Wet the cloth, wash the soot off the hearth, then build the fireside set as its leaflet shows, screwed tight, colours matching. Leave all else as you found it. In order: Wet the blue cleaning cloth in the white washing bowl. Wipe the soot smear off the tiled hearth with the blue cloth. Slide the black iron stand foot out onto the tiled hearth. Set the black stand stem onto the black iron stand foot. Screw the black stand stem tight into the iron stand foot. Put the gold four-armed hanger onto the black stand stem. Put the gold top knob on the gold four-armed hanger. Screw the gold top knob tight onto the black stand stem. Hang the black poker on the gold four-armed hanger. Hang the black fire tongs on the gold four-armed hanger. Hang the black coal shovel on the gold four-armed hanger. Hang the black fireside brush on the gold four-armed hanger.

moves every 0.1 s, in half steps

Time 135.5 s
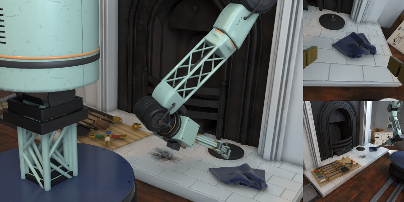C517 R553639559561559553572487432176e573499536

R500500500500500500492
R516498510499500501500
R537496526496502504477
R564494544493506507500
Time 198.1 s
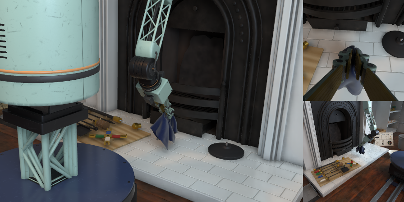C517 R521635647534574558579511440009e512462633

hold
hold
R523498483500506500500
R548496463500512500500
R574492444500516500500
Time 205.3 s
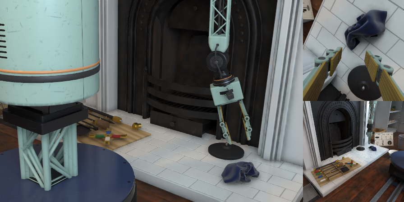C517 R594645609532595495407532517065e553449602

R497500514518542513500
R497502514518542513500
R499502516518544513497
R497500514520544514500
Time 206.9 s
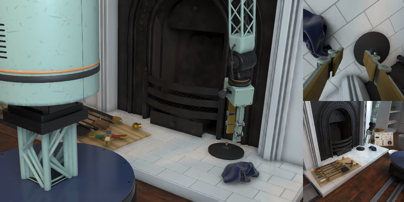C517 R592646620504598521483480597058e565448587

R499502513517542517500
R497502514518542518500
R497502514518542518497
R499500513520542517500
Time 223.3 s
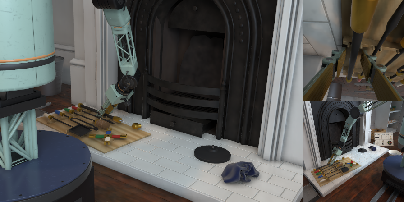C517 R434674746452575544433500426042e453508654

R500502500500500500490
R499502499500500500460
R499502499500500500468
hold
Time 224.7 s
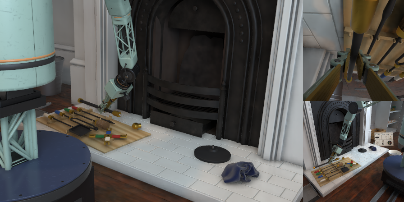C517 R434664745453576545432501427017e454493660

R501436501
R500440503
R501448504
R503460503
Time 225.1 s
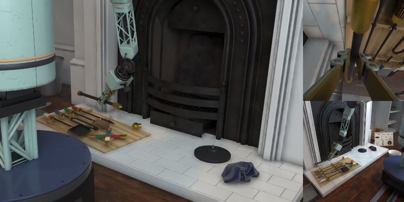C517 R434653745453576544432501427017e456480664

R501476501
hold
hold
hold
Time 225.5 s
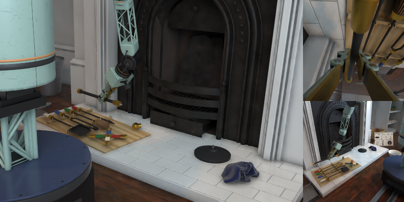C517 R434651745452576544433500426017e456478664

R501494501
hold
R501494501
hold
R503494500
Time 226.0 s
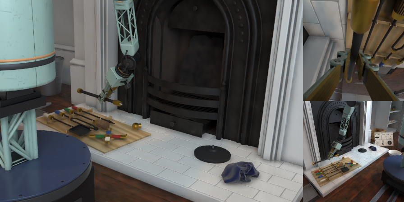C517 R434650746452576544433500426017e456478664

hold
hold
hold
R510492484496508507500
R517488466490518513500
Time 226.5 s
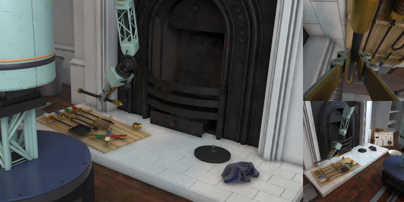C517 R435650745452576544431498428017e457478664

R527482448484526518500
R533482436479528521500
R537480432474530523500
R534480432474532523500
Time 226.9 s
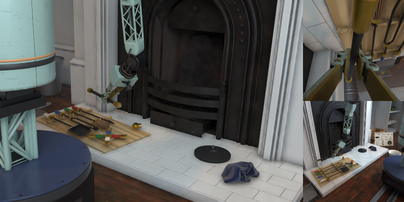C517 R442647732452576545417479448016e466470662

R534480432476532524500
R534482432476532524500
R536480434477532525500
R536480434479532524500
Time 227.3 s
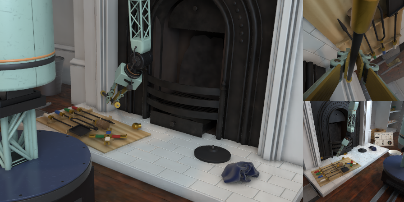C517 R449644717453576545412458478016e477464658

R534480432479532524500
R536480431477534523500
R536480434477534523500
R534482432480534523500
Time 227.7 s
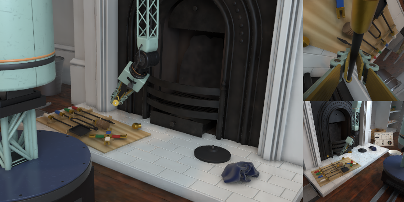C517 R457640703454576546418443510016e488459652

R536482434480534523500
R536480436482534524500
R536480436482534524500
R538482436483536523500
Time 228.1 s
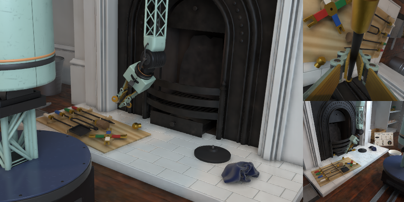C517 R465636689455575548436435541016e499455644

R538482439483536523500
R541480442484536521500
R544480445484538521500
R547480448484538521500
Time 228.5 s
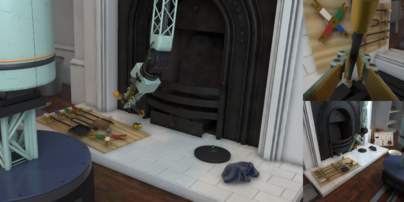C517 R474633676459575552462434565016e510452634

R547480451487536521500
R550478453487538521500
R551480455489540520500
R552480456489540520500
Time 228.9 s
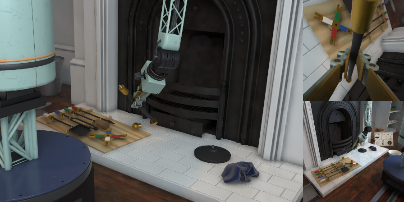C517 R484629666463575555495439579016e521448623

R558478459491540520500
R561476462491540520500
R564478465491540520500
R565478466493540518500
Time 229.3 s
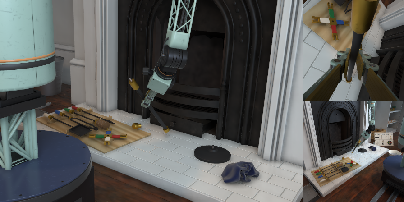C517 R497625657470574560530447580017e530445611

R567476468496540518500
R569476471496542518500
R574476475496542518500
R578474476497542517500
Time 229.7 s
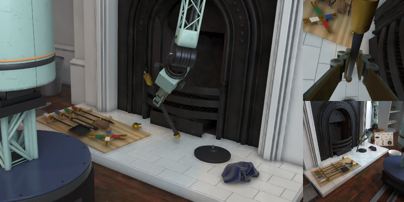C517 R512621651479573565561458567016e537441600

R582474478497542517500
R582474480500544517500
R586472485501544516500
R589472485501544516500
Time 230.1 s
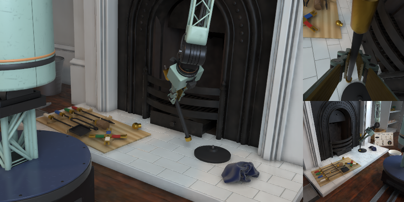C517 R531616647490572569585470543016e543437590

R591472486503542517500
R593472486506544517500
R595470485507544516500
R593470483507544516500
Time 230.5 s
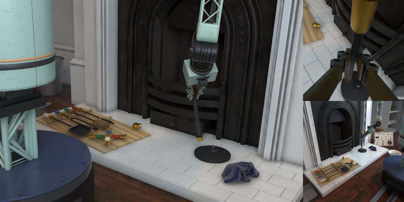C517 R551610644502570572598484513016e546434582

R592472485508542517500
R592478488510542516500
R581494488510536513500
R561512490508528509500
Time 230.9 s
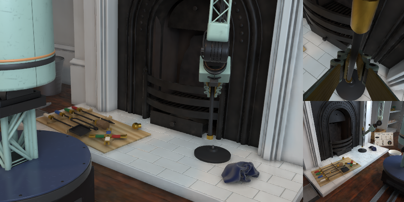C517 R570607641514566574599498483016e549434575

R531524494
R508524497500506497500
R499512499
hold
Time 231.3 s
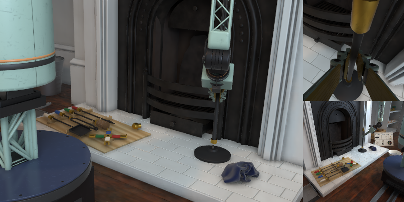C517 R575612640519565574597500476016e549440574

hold
hold
hold
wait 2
R500498497
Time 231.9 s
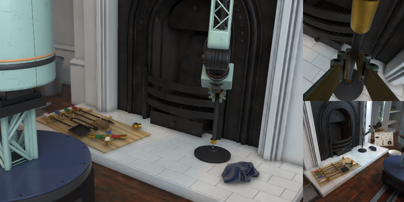C517 R574612640518565574597500476016e549439574

hold
hold
hold
R500500497
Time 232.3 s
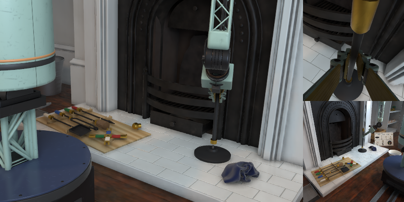C517 R574612640518565574597500476016e549440574

R500506497
R500506497
R499504499
R499502499
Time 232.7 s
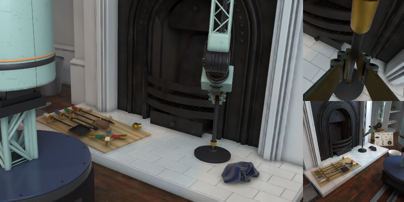C517 R574615640518565574597500476016e549442574

R500502500
R501502499
R500504497
hold
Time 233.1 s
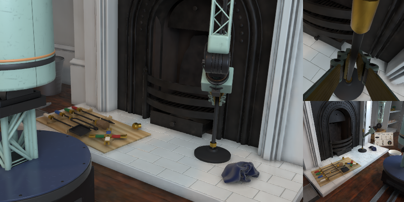C517 R574616639518565574597500476017e549443574

hold
hold
R500498500
R499506501500500500539
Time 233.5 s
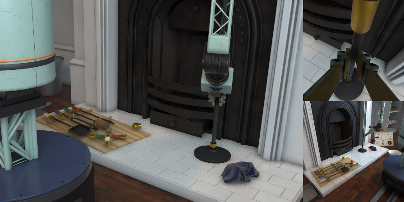C517 R574617640518565574597500476017e549443574

hold
hold
hold
hold
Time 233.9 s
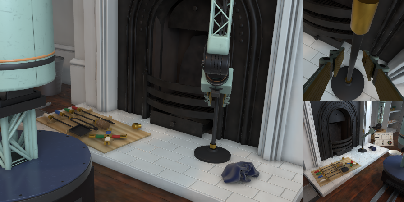C517 R574617640518565574597500476056e549444574

hold
R500498500497500500500
R500486500490500501500
R501470501480500506503
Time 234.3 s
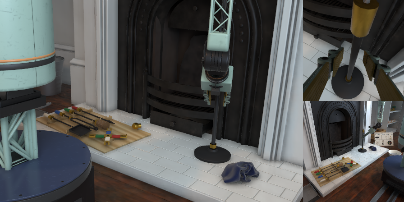C517 R574615639518568571597499476056e549441575

R500450503467500510500
R499440504458498511504
R497438503456498513500
R500444503462498513500
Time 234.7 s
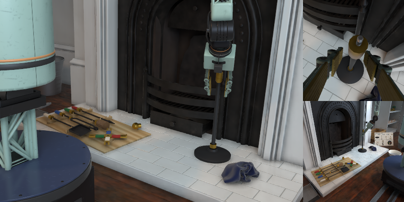C517 R574603640511585551597501477060e543418586

R501454501467494510500
R501466501472490506500
R501472501475480497500
R500472500476466490500
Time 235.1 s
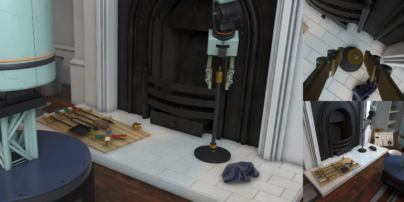C517 R574595640506593535599498488060e538405593

R500474500479450484500
R500486500486436480500
R500494500492430480500
R499496501493428482500
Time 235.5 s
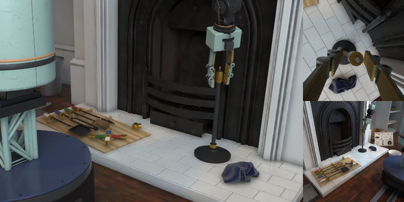C517 R575593640505596529592485536060e535401596

R499496501494426480500
R499496499496426482500
R499498499497428483500
R500498500496428482500
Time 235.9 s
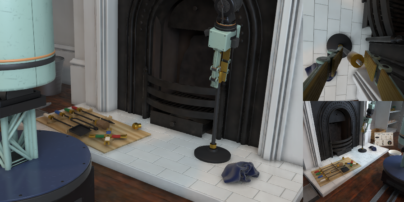C517 R574592640502596528555475580060e535400596

R500498500496426482500
R500496500497426483500
R500496500497428483500
R499498501497428483500
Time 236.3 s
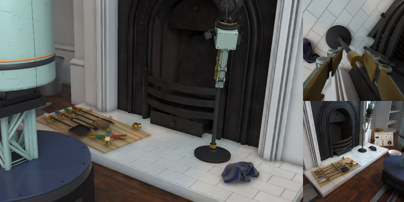C517 R574591640500596526499474596060e535400596

R499498501497428483500
R500498500496426484500
R500496500496426484500
R500498500497428483500
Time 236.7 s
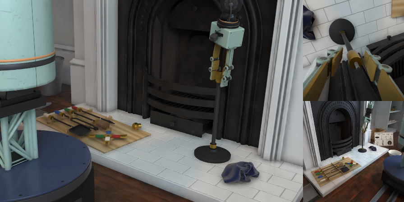C517 R574590640498597523444479580060e535400597

R499498499499428484500
R499498499497426486500
R500496500497426486500
R501496501497426486500
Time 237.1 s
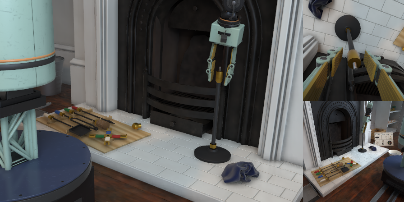C517 R574590640496598521408489537060e534400598

R500496500497428486500
R499498501496428487500
R499498499496426487500
R499498499496426487500
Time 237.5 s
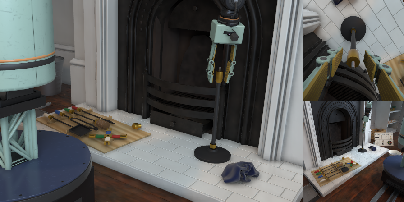C517 R574589640496599516402499481060e533400600

R500496500496426487500
R501498501496426487500
R500498500496426490500
R500498500494426491500
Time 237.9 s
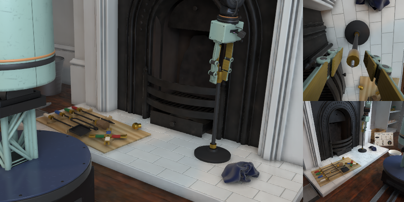C517 R574588640496599511428505431060e531400602

R500496500494426491500
R500496500494426491500
R500496500494426491500
R500498500493426493500
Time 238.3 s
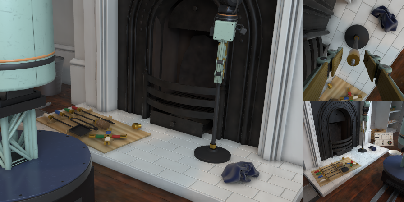C517 R574588640498600506478505402060e530399605

R500498500494426494497
R500498500494426494500
R500498500493436496487
R500498500494458497500
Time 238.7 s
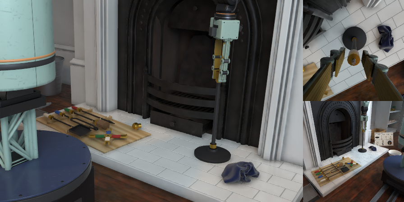C517 R574587640499600501530501405046e528399607

R500500500496480499500
R500500500499492499500
R500500500
hold
